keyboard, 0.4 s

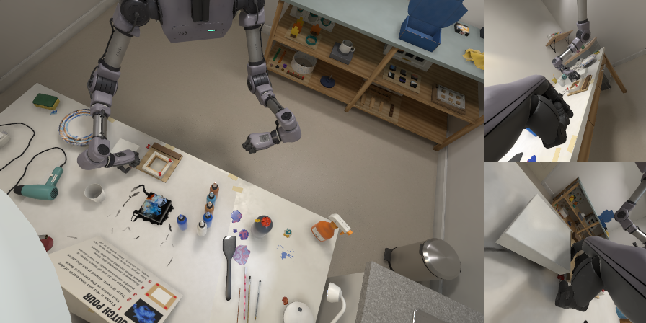R -348 1160 539, 31 94 -15, 61 -8 79, 15, tips 15 26 108, 23 68 110, 5 44 74, -11 40 66, -27 38 60. L 165 1027 606, -42 91 -8, 89 42 17, 0, tips 21 -44 80, 20 -47 124, 5 -44 74, -11 -40 66, -27 -38 60. Base. Camera 1914, 13 88 46, 99 -14 0

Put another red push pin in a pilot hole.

R> f3
